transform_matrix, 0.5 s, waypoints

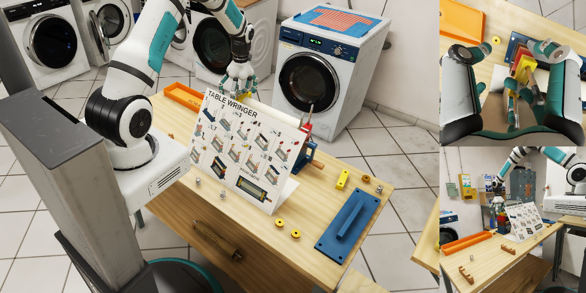R 641 108 195, -1 -2 -100, -59 -81 2, 80, tips 0 -67 147, 65 -22 147, -5 -6 132, -41 55 148, -64 -21 147. Base. Camera -219 -546 879, 56 50 -67, 66 -75 -1
matrix: 0.806 -0.592 -0.012 0.641 -0.592 -0.806 -0.016 0.108 0.000 0.020 -1.000 0.195; gripper: 0.080; thumb: 0.000 -0.067 0.147; index: 0.065 -0.022 0.147; middle: -0.005 -0.006 0.132; ring: -0.041 0.055 0.148; little: -0.064 -0.021 0.147
base: 0.000 0.000 0.000

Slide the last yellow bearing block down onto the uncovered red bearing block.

matrix: 0.826 -0.563 -0.009 0.641 -0.564 -0.826 -0.017 0.104 0.002 0.019 -1.000 0.289; thumb: 0.000 -0.068 0.147; index: 0.064 -0.021 0.147; ring: -0.040 0.055 0.147
